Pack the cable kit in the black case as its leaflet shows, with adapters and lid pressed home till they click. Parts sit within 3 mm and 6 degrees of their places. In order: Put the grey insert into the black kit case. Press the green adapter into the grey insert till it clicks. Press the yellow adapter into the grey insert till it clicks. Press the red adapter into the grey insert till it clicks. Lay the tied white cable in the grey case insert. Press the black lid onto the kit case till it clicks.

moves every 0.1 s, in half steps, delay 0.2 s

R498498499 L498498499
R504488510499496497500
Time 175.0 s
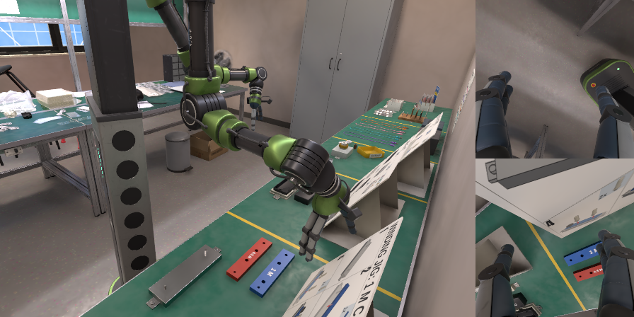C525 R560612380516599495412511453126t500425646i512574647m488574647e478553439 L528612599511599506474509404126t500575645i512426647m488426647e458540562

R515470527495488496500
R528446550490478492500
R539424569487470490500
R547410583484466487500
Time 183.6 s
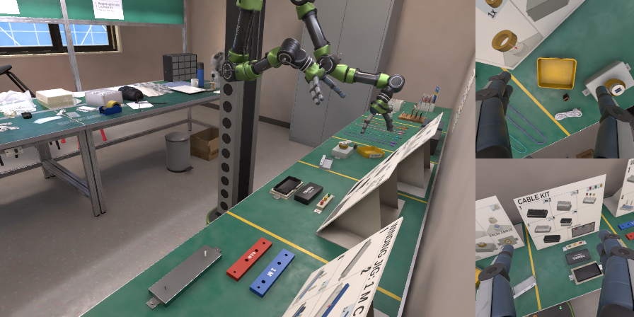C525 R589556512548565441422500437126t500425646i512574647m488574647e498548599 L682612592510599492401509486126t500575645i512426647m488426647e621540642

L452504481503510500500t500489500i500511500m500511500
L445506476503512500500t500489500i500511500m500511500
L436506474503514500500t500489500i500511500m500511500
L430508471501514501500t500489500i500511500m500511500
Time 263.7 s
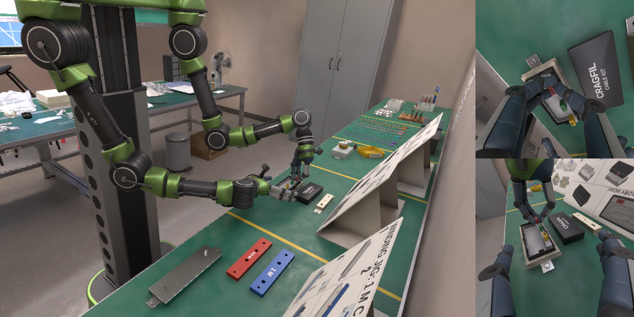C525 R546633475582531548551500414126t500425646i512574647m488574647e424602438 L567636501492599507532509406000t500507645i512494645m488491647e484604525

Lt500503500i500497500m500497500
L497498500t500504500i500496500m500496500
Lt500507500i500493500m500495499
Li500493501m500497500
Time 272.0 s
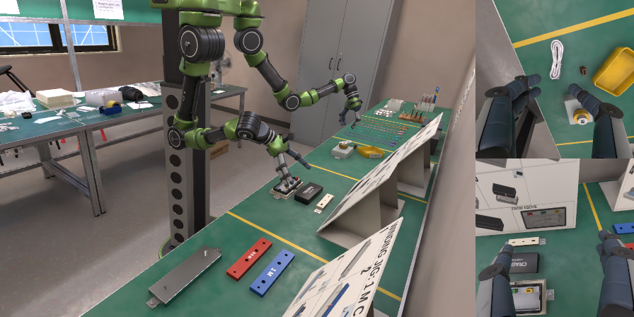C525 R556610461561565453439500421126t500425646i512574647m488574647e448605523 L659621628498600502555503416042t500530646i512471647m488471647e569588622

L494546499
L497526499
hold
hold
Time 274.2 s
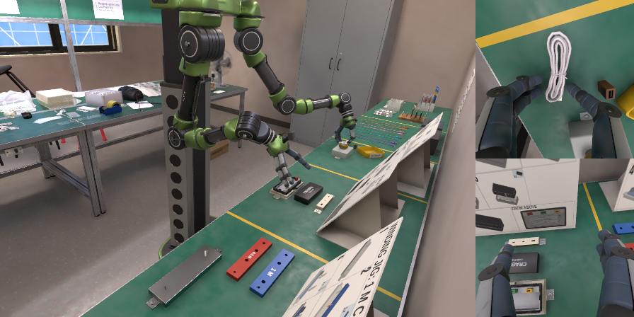C525 R556610461561565454439500421126t500425646i512574647m488574647e448605523 L658644628498600503556503417034t500526646i512475647m488476647e566591621

Lt500494500i500505500m500506500
Lt500499499i500505500m500501499
Lt500500499i500505500
Li500505500
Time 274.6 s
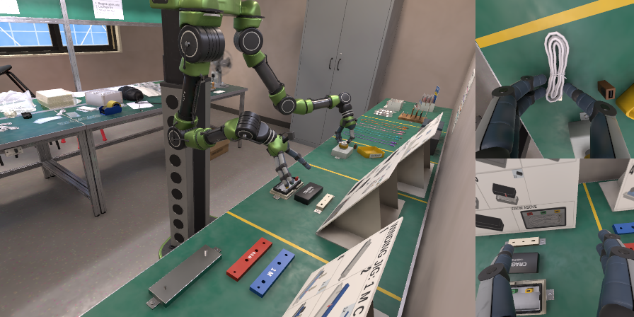C525 R556610461561565454439500421126t500425646i512574647m488574647e448605523 L658644628498600503556503417024t500521646i512480647m488480648e566591621

Li500505500
L499498498t500497499i500501499m500502499
Lt500493498i500502499m500504499
Lt500491497i500504498m500506499
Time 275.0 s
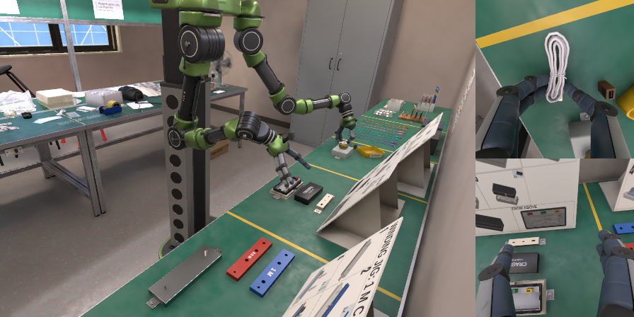C525 R556610461561565454439500421126t500425646i512574647m488574647e448605523 L658644628498600503556503417024t500522646i512484647m488480646e566591621

Lt500492498
Li500505498
Li500506498m500506498
Lt500494498
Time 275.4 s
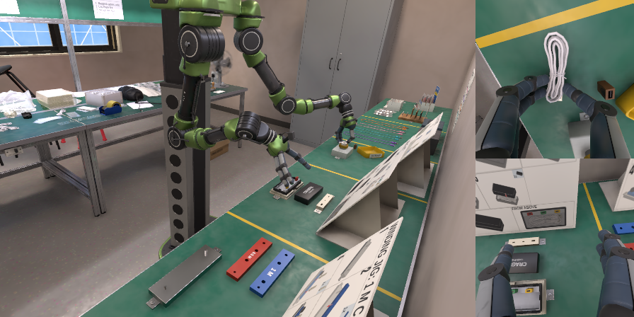C525 R556610461561565453439500421126t500425646i512574647m488574647e448605523 L658644628498600503556503417021t500520645i512484646m488481646e566591621

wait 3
L497496499
L497480499
L497460499
L497432499
L496412500
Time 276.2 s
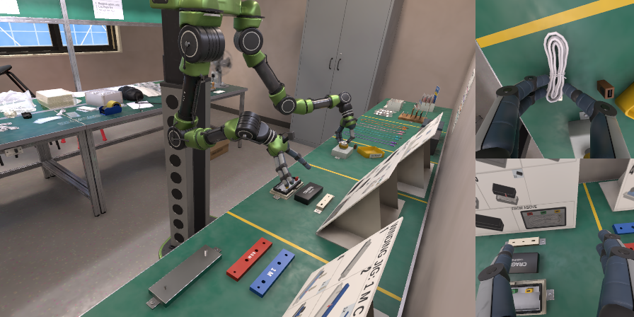C525 R556610461561565453439500421126t500425646i512574647m488574647e448605523 L658642628498600503556503417021t500520645i512484646m488481646e566591621

L487396501500494500500
L474390504501490502500
L459392507501484502500
L450402507502482503500
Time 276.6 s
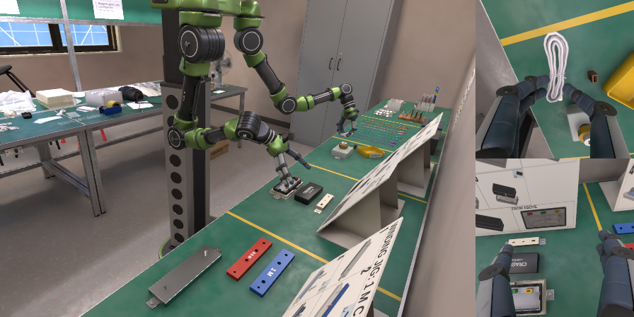C525 R556610461561565453439500421126t500425646i512574647m488574647e448605523 L657627628498600503557503418021t500520645i512484646m488481646e566590621

L452420506502482503500
L461438505501486502500
L476462503501490502500
L487480501
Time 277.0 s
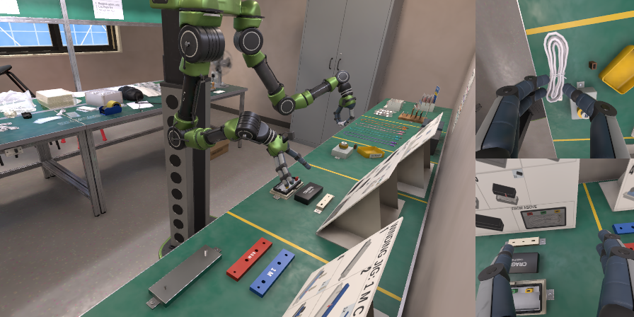C525 R556610461561565453439500421126t500425646i512574647m488574647e448605523 L650613629497600504565505424021t500520645i512484646m488481646e564592621

hold
hold
hold
hold
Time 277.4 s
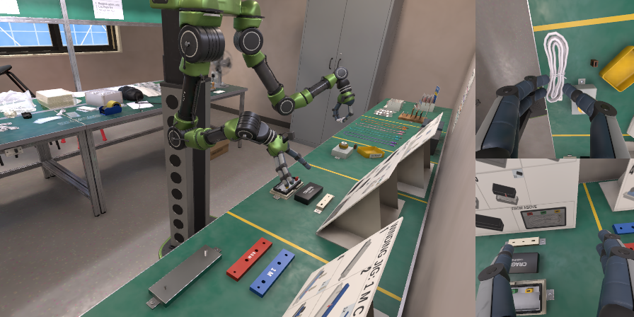C525 R556610461561565454439500421126t500425646i512574647m488574647e448605523 L649610630496600504567505426021t500520645i512484646m488481646e564592621

B499496499
B498488496
B498479493
B497470491
B495462489
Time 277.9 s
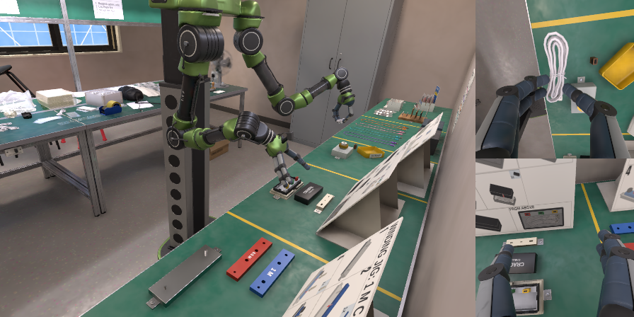C525 R553610457560565453438499421126t500425646i512574647m488574647e445605519 L647611625496600503566505425021t500520645i512484646m488481646e562592616

B493454486
B493448484
B492443482
B491438480
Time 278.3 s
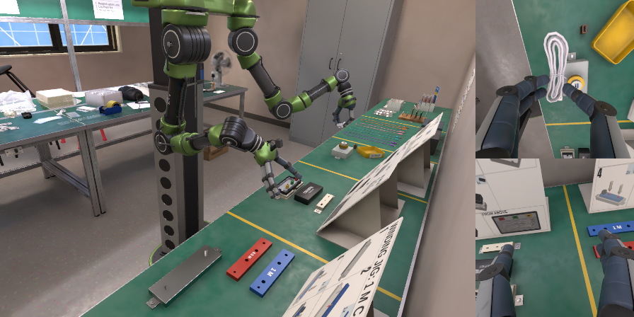C525 R539610437558565450435500424126t500425646i512574647m488574647e434605504 L640610601496600504563505422021t500520645i512484646m488481646e555592597

B491434479
B491431479
B490429478
B489428477
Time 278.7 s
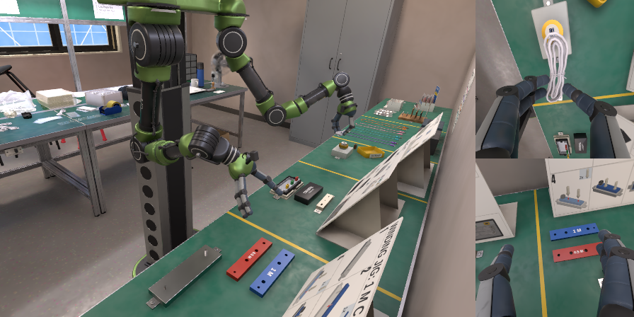C525 R517610409555565447431500428126t500425646i512574647m488574647e416605483 L627610567497600504558505419021t500520645i512484646m488481646e542592568

B489429477
B490431478
B491433479
B491437481
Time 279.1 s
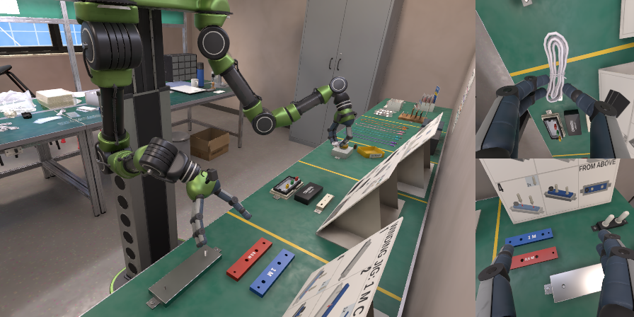C525 R490610381551565444426500433126t500425646i512574647m488574647e394605461 L611610530497600504552505415021t500520645i512484646m488481646e526592537

B492442482
B493448483
B494454485
B495461488
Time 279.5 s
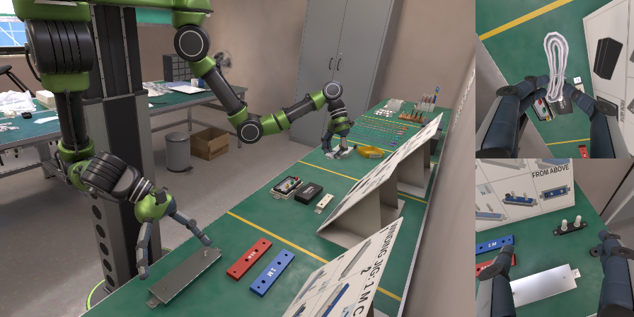C525 R467611358548565441423500437126t500425646i512574647m488574647e376605444 L596610501497600505548505412021t500520645i512484646m488481646e512592513

B496469491
B497477493
Lt500495499m500506498 B498486496
hold
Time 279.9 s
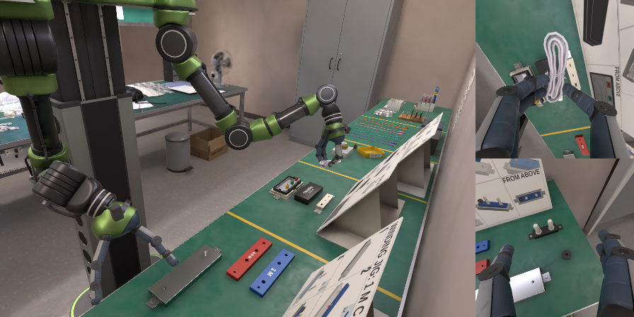C525 R453611346547565440421500439126t500425646i512574647m488574647e365605434 L586610485498600505545506411021t500520645i512484646m488481646e503592499

hold
L497502506 B500500500
L478508509496492502500
L452516513492484503500
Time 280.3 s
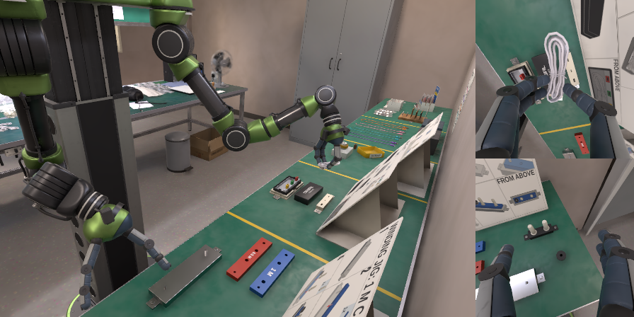C525 R453610346546565439421500439126t500425646i512574647m488574647e364605433 L586611484497600505545505411021t500521645i512484646m488481646e502592498

L424528523486474506500
L405538532482466511500
L391546538479462511500
L387550540478460512500
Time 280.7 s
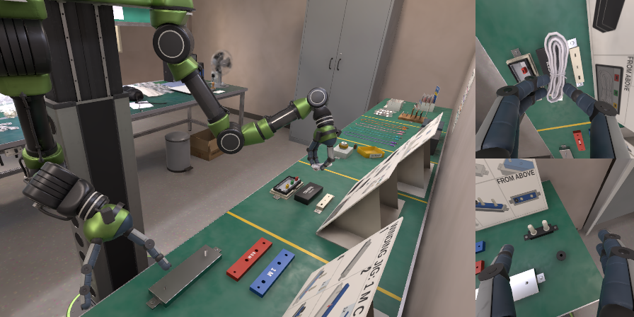C525 R452611345546565439421500439126t500425646i512574647m488574647e364605433 L576614487494600498555501417021t500521645i512484646m488481646e493598500

L388550538478460512500
L399548532481464512500
L426548524486474509500
L457546514
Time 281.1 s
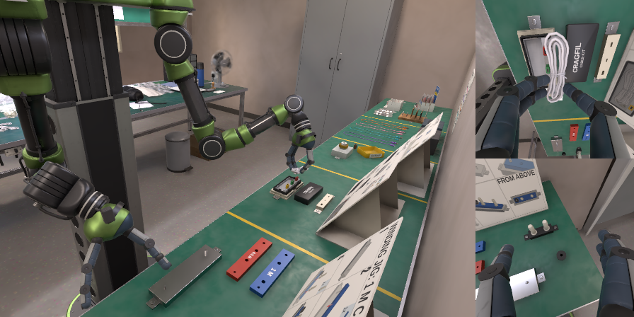C525 R452610345546565439421500439126t500425646i512574647m488574647e364605433 L559623493490598484572496431021t500521645i512484646m488481646e474605503

L480536506
L493524502
hold
hold
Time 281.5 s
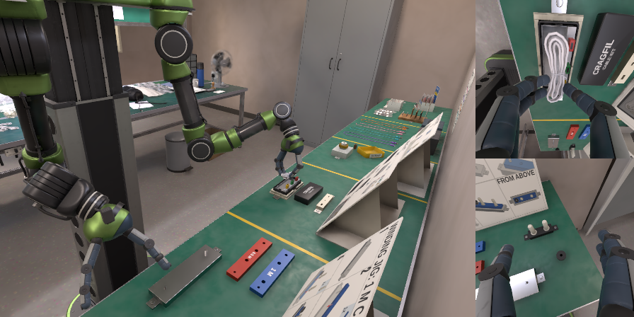C525 R452611345546565439421500439126t500425646i512574647m488574647e364605433 L553629495489597480576496436021t500521645i512484646m488481646e467607502

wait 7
L496500499
L493502499500500503500
L493504499502500504500
L494508500
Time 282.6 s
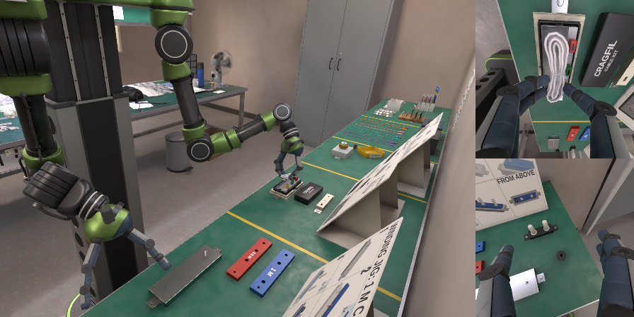C525 R452611345546565439421500439126t500425646i512574647m488574647e364605433 L553630494489597480576496436021t500521645i512484646m488481646e467607502

L497512500
L497514500
L497514500
L497512500
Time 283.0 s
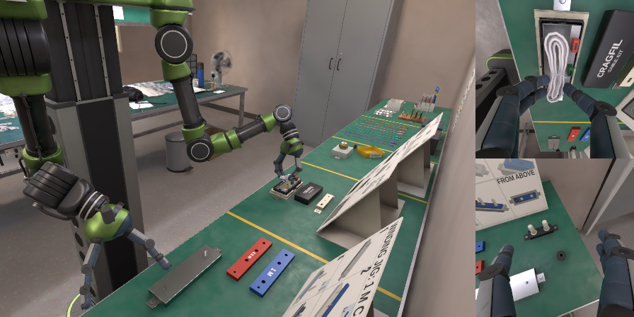C525 R452611345546565439421500439126t500425646i512574647m488574647e364605433 L553632494487597481577498436021t500521645i512484646m488481646e467607502

L497512500
L497512500
L497512500
L497510500
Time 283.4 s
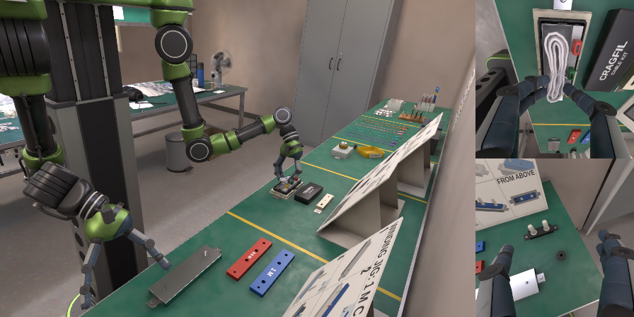C525 R452611345546565439421500439126t500425646i512574647m488574647e364605433 L553634494487597481577498436021t500521645i512484646m488481646e466607502

L497508500
L497506500t500493498
L500506500
L500506500
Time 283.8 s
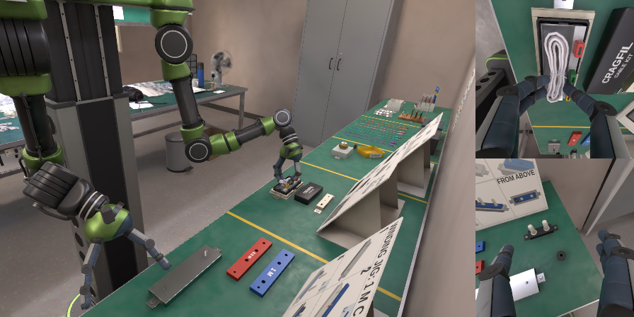C525 R452611345546565439421500439126t500425646i512574647m488574647e364605433 L553636494487597481577498436021t500521645i512484646m488481646e465607502

hold
L497498500
hold
hold
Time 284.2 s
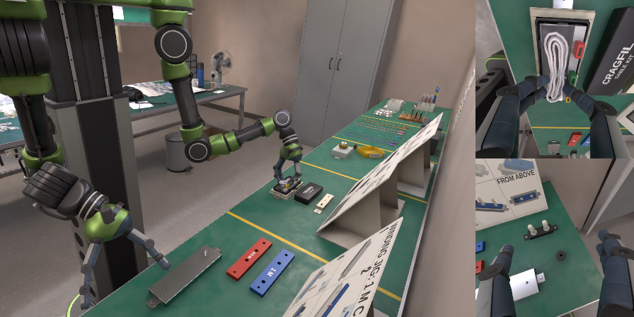C525 R452610345546565439421500439126t500425646i512574647m488574647e364605433 L553636494487597481577497436021t500520645i512484646m488481646e465607502

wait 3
Lt500496499i500503499m500503499
Lt500499500i500501500m500501500
Lt500501500i500499500m500499500
Lt500503500i500497500m500497500
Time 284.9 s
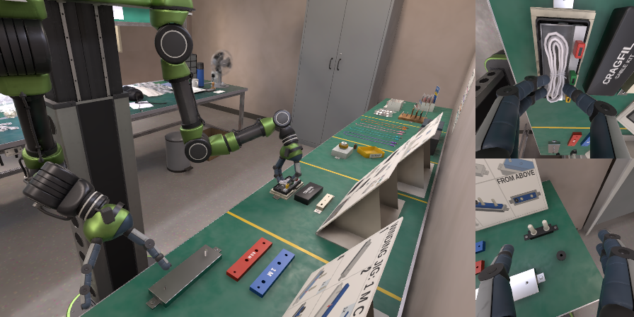C525 R452611345546565439421500439126t500425646i512574647m488574647e364605433 L553636494487597481577498436021t500520645i512484646m488481646e465607502

Lt500504500i500497500m500497500
Lt500503500m500498500
Lt500503500
hold
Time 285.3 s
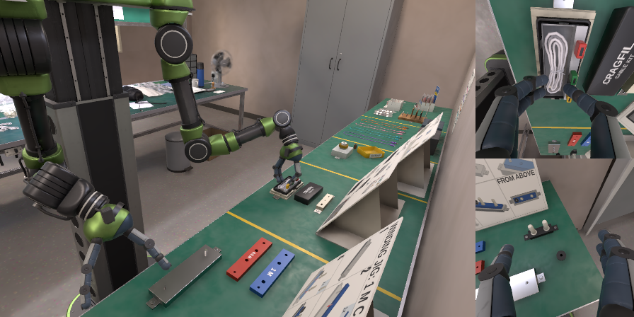C525 R452610345546565439421500439126t500425646i512574647m488574647e364605433 L553636494487597481577498436026t500523645i512481647m488478646e465607502

hold
Lt500503501
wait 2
L499476501
L500450500t500505500i500493500m500496500
L506428497503500497500t500512500i500485500m500487500
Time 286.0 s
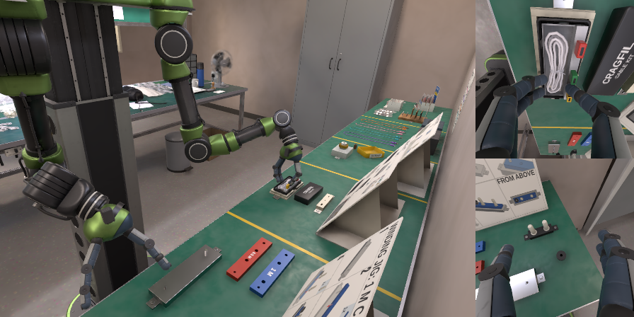C525 R452611345546565439421500439126t500425646i512574647m488574647e364605433 L553636494487597481576498436030t500526646i512480647m488478646e465607502

L511424494507500496500t500517500i500478500m500481500
L517440491517500488500m500484500
L519460488526500481500m500490500
L522480485533500473500
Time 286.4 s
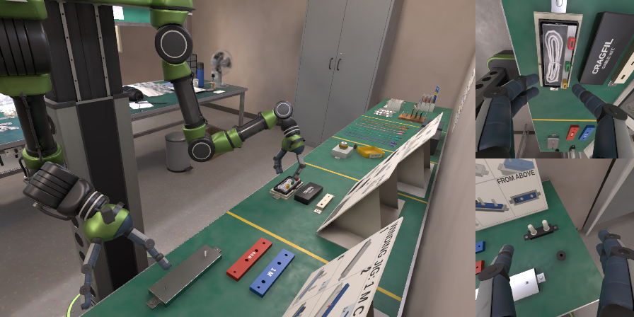C525 R452610345546565439421500439126t500425646i512574647m488574647e364605433 L555625494490598484576498436062t500541646i512462647m488462646e469606502

L526490483536500470500
L528494482537500472500
L530496482537500472500
L533498482537500472500
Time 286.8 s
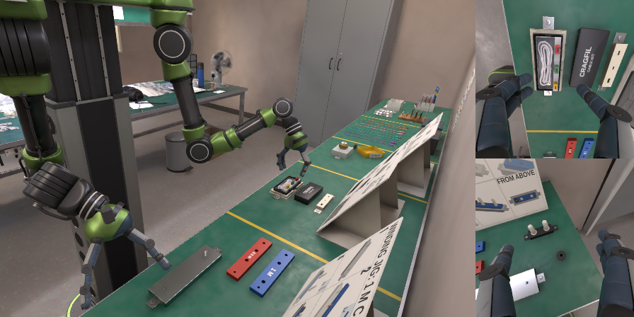C525 R452610345546565439421500439126t500425646i512574647m488574647e364605433 L559623492504600503576499435068t500543646i512458647m488458646e467607499

L533500482537500469500
L532500483537500469500
L530500482537500469500
L530500482537500469500
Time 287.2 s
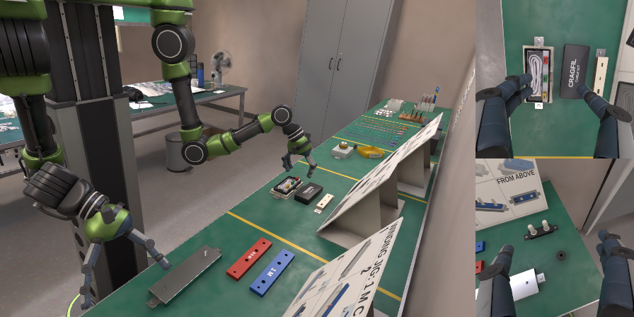C525 R452611345546565439421500439126t500425646i512574647m488574647e364605433 L565623489520595524576500435068t500543646i512458647m488458646e464608497

L530500482537500472500
L530502482537500472500
L529506483537500472500
L525522485532500475500
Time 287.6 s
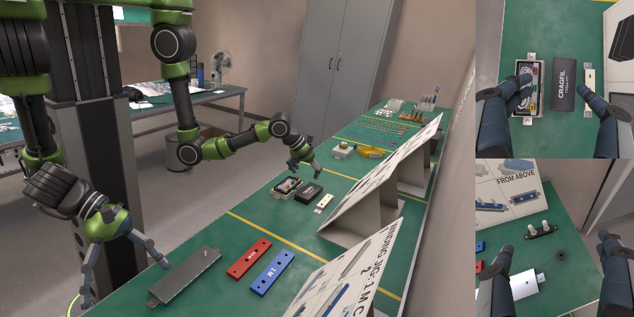C525 R452610345546565439421500439126t500425646i512574647m488574647e364605433 L571623487534584543577502436069t500543646i512458647m488458646e461608495

L521538489523502481500
L514548494514502488500
L506548497
L501536499
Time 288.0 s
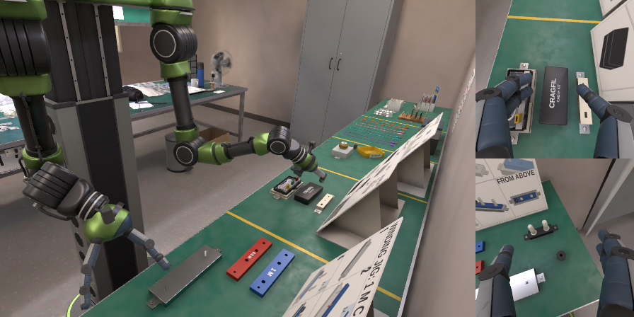C525 R452611345546565439421500439126t500425646i512574647m488574647e364605433 L575627485543572554577503436069t500543646i512458647m488458646e459608495

L500522500500500497500
hold
L499504501
hold
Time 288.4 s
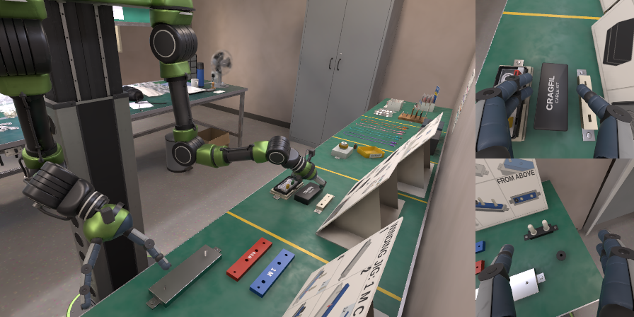C525 R452611345546565439421500439126t500425646i512574647m488574647e364605433 L576632485544571555577502436069t500543646i512458647m488458646e458608495

hold
hold
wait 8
L499514501
L499530499
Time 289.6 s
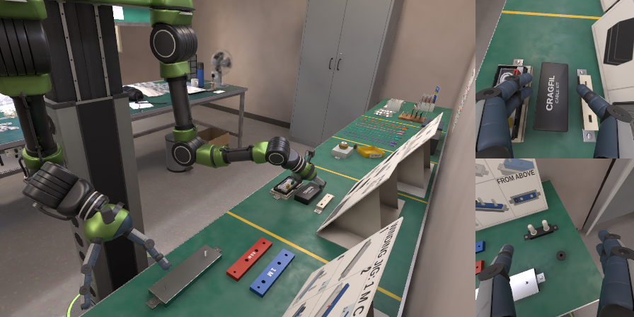C525 R452611345546565439421500439126t500425646i512574647m488574647e364605433 L576633485544571555577502436069t500543646i512458647m488458646e458608495

L499540499
L497542500
L497536500
L497532500
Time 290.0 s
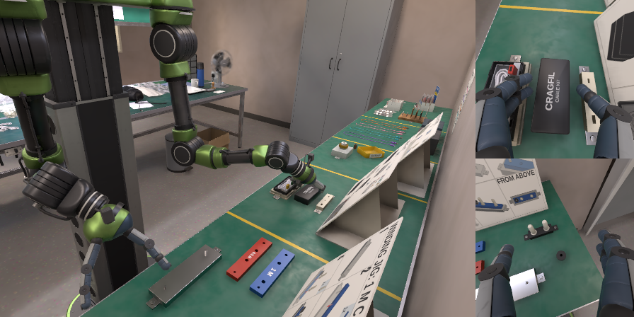C525 R452611345546565439421500439126t500425646i512574647m488574647e364605433 L576638485544571555577502436069t500543646i512458647m488458646e457608495

L497522500500500500500
L497514500m500499500
hold
Lm500497500
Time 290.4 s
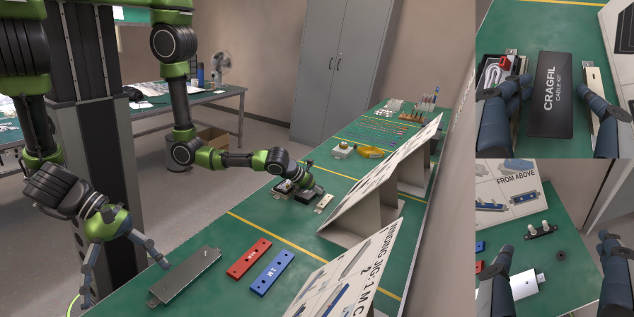C525 R452611345546565439421500439126t500425646i512574647m488574647e364605433 L576642484544571555577502436068t500543646i512458647m488460647e457608495

L497500503500500500500m500496500
Lt500495500i500505500m500505500
hold
Lt500495500i500505500m500505500
Lt500495500i500505500m500505500
